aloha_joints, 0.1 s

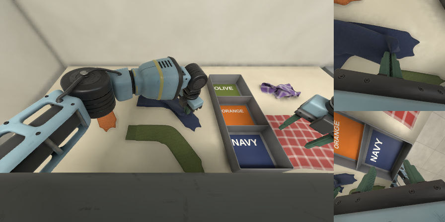R joints 3 91 25 132 95 -94 97, 328 -399 1000, -1 0 -100, -82 -58 0, 65. L joints 105 -7 -98 62 85 -78 11, 514 -98 870, 4 -3 -100, -86 -51 -2, 3. Torso joints 443. Base. Head 0 54. Camera 166 0 1346, 59 0 -81, 0 -100 0
[1.833, -0.124, -1.718, 1.089, 1.487, -1.358, 0.192, 0.03, 0.059, 1.584, 0.430, 2.306, 1.654, -1.637, 1.698, 0.59, 0.443, 0.000, 0.000, 0.000, 0.001, 0.940]

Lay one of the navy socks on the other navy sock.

[1.798, -0.157, -1.731, 1.071, 1.474, -1.352, 0.247, 0.01, 0.059, 1.585, 0.430, 2.306, 1.654, -1.637, 1.698, 0.59, 0.443, 0.000, 0.000, 0.000, 0.001, 0.940]
